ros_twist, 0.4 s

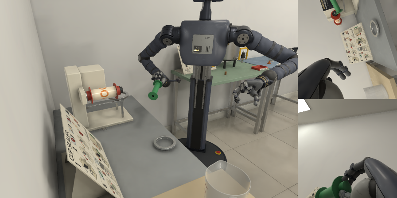R 313 -230 234, 98 4 -19, 20 -17 97, 15, tips 16 32 124, 24 63 124, 7 62 125, -10 43 56, -22 42 51. L 498 240 246, 94 -3 -35, -2 99 -12, 58, tips 15 -10 124, 24 -83 125, 7 -83 125, -10 -40 66, -21 -39 59. Base. Camera 1432 78 634, -87 -29 -40, -30 95 -2

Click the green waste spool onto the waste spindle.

right_twist: {linear: {x: -0.175, y: -0.146, z: -0.022}, angular: {x: 0.02, y: -0.56, z: -0.28}}
right_gripper: {position: 0.000}
right_thumb: {thumb_x: 0.000, thumb_y: 0.000, thumb_z: 0.000}
right_index: {index_x: 0.000, index_y: 0.000, index_z: 0.000}
right_middle: {middle_x: 0.000, middle_y: 0.000, middle_z: 0.000}
right_ring: {ring_x: 0.000, ring_y: 0.000, ring_z: 0.000}
right_little: {little_x: 0.000, little_y: 0.000, little_z: 0.000}
left_twist: {linear: {x: 0.000, y: 0.000, z: 0.000}, angular: {x: 0.00, y: 0.00, z: 0.00}}
left_gripper: {position: 0.059}
left_thumb: {thumb_x: 0.000, thumb_y: 0.000, thumb_z: 0.000}
left_index: {index_x: 0.000, index_y: 0.000, index_z: 0.000}
left_middle: {middle_x: 0.000, middle_y: 0.000, middle_z: 0.000}
left_ring: {ring_x: 0.000, ring_y: 0.000, ring_z: 0.000}
left_little: {little_x: 0.000, little_y: 0.000, little_z: 0.000}
cmd_vel: {linear: {x: 0.000, y: 0.000}, angular: {z: 0.000}}
